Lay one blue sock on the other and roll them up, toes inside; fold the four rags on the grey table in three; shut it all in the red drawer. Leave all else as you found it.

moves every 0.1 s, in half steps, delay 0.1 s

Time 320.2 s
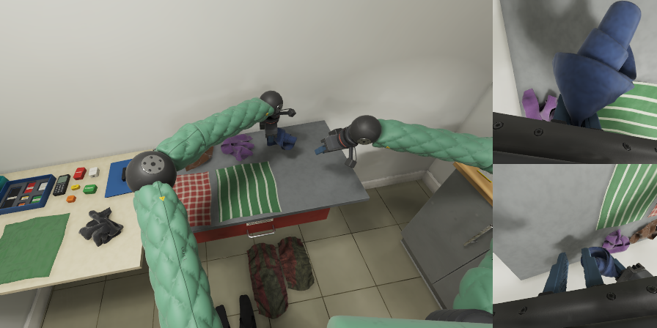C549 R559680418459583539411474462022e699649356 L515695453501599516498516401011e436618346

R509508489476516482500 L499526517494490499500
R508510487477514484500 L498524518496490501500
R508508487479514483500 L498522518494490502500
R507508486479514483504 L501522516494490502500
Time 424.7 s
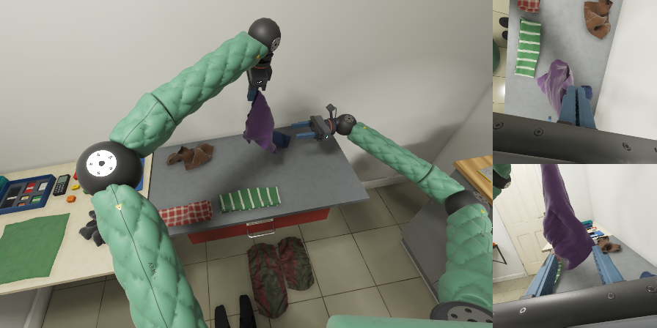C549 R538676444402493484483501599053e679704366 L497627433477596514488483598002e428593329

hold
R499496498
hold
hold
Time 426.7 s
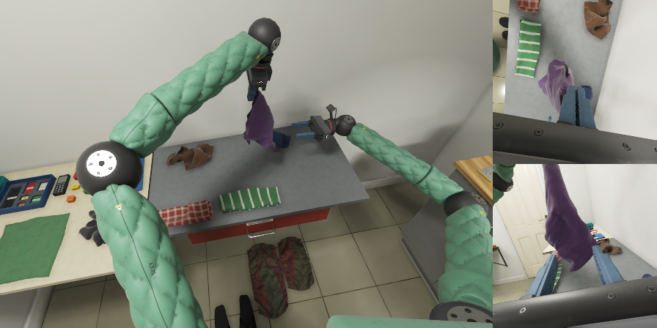C549 R538675444402491483483500599053e679705365 L497627433477596514488483598002e428593329

L499476496
L499472496
L499472496
L499460496
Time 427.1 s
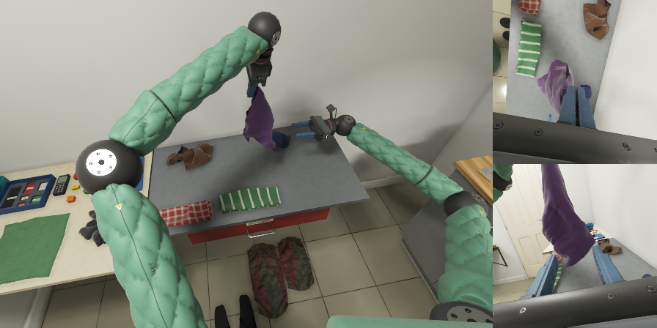C549 R538675444402491483483500599053e679705365 L497622433477596514488483598002e429592329

L499448496e533476502
L499442496e540462495
L499440496e539470498
L498440497
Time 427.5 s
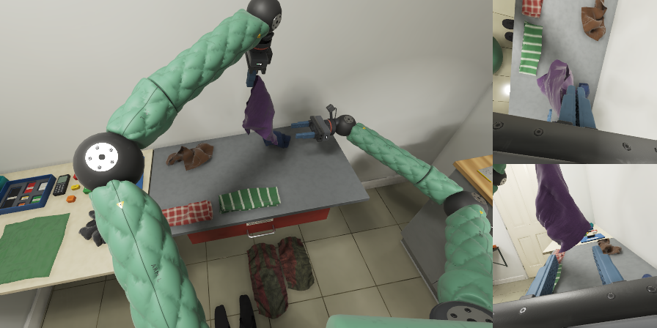C549 R538675444402491483483500599053e679705365 L497612433477596514488483598002e433585326

L496444498
L499452498e538480503
L498462497501500502500e539474498
L499474496e528486503
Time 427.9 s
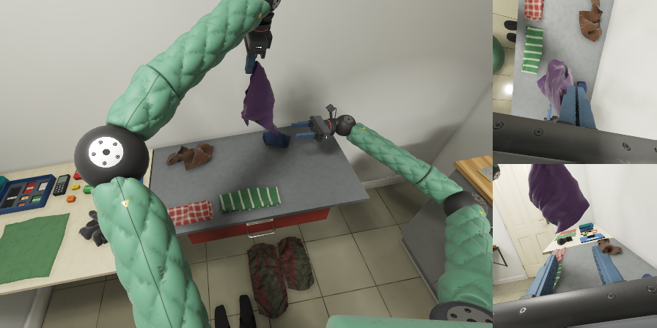C549 R538675444402491483483500599053e679705366 L497601433477596513488483598002e438579324

hold
hold
hold
hold
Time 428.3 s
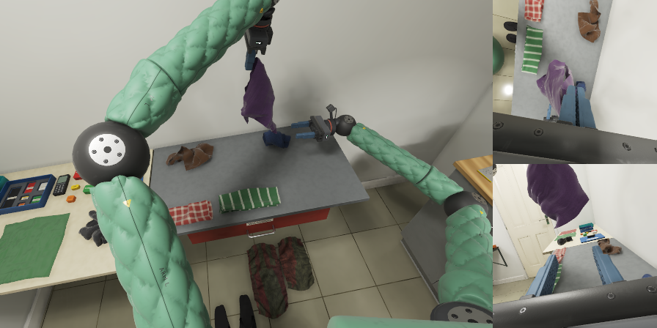C549 R538675444402491483483500599053e679705365 L497599433477596514488483598002e440576322

hold
L498496497
hold
hold
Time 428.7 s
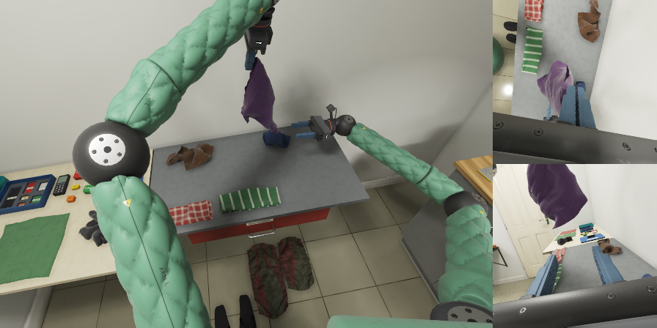C549 R538675444402491483483500599053e679705365 L497599433477596514488483598002e440576322

L498498497
hold
hold
hold
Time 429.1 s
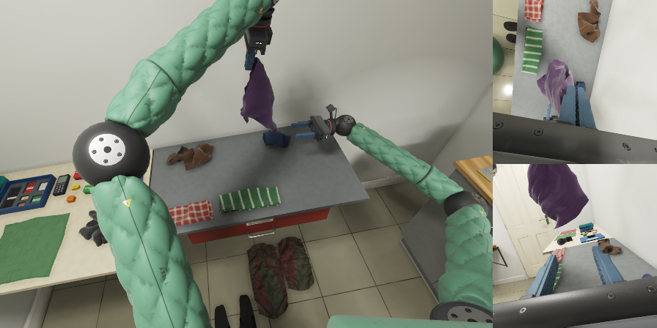C549 R538675444402491483483500599053e679705365 L497599433477596514488483598002e440576322

hold
hold
hold
Re497490507
Re502472511
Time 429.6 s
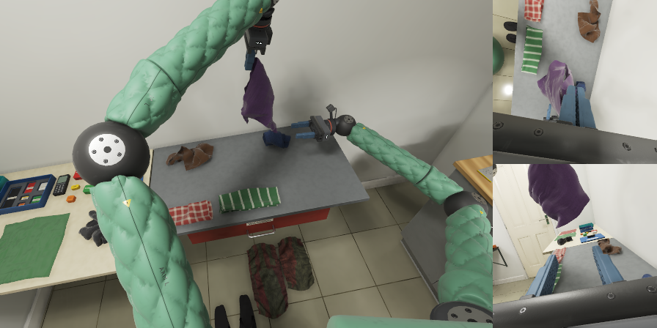C549 R538675444402491483483500599053e679705365 L497599433477596514488483598002e440576322

Re505462511
Re507464507
Re504462509
R499496498e502462511
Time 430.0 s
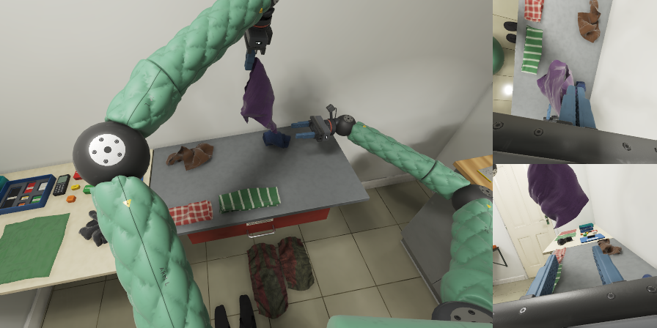C549 R538675444402491483483500599053e682697366 L497599433477596514488483598002e440576322

Re503464508
Re499464510
Re498462511
hold
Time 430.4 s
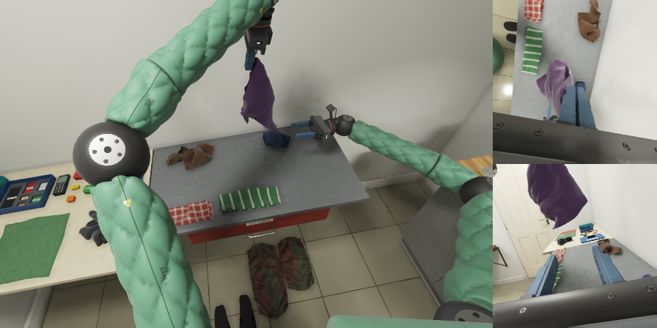C549 R538675444402491483483500599053e684687367 L497599433477596514488483598002e440576322

hold
hold
R495496496509504503500 L498498494500494500500
R491494494519508507500 L499498491500488500500
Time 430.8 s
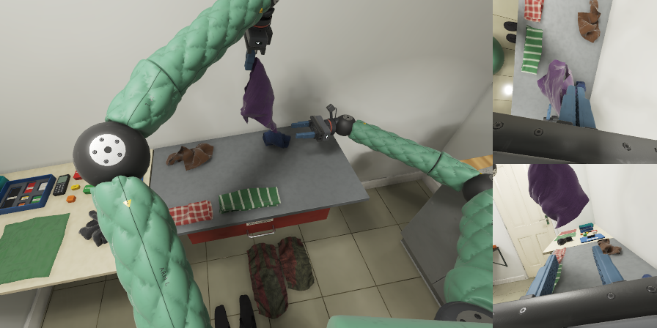C549 R538675444402491483483499599053e685684368 L497599433477596514487483598002e440576322

R490492492522508507500 L501496490500486500500
R492492491522508507500 L502496489500486500500
R492494491522508507500 L499496488502486499500e519500511
R490494492520508508500 L499496488502486499500e522494504
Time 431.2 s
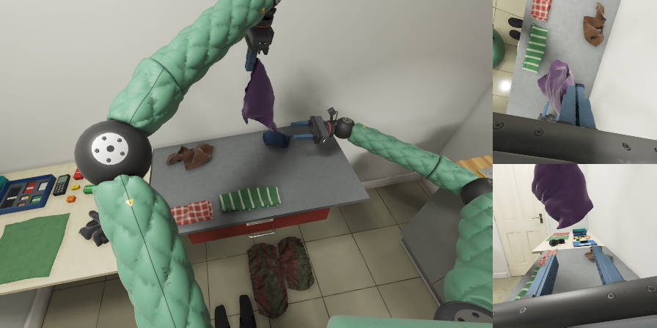C549 R536674443401488488490483598053e685688367 L497599432475596511477483596002e441575322

R489492491520508508500 L499496488500486500500e527492504
R491492494522510507500 L501498490500486500500e529494507
R493492493522510507500 L501496490500486500500e526494507
R492494491522508507500 L501496490500486500500e526494507
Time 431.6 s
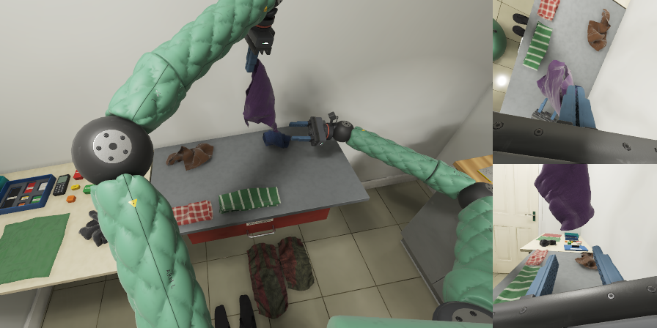C549 R534673442402484493498467594053e685693365 L498599430474596509467483593002e444571320

R490492492522508507500 L501498490500486500500e529494507
R491494494520508508500 L501498490500486500500e528496506
R490492492520508508500 L501496490502486499500e527496508
R490492492520508508500 L501496490502486499500e526498507
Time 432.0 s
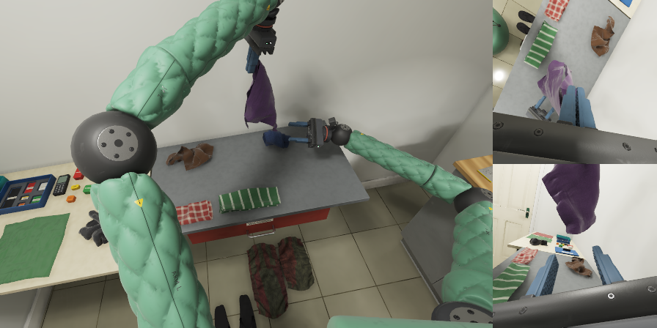C549 R533673441402479496506452588053e683698364 L498599428473596506457483589002e447567317

R492492491522508507500 L498496489500486500500e524502511
R492492491522508507500 L501496490500486500500
R490494492522508507500 L501498490500486500500
R490494492522508507500 L501498490500486500500
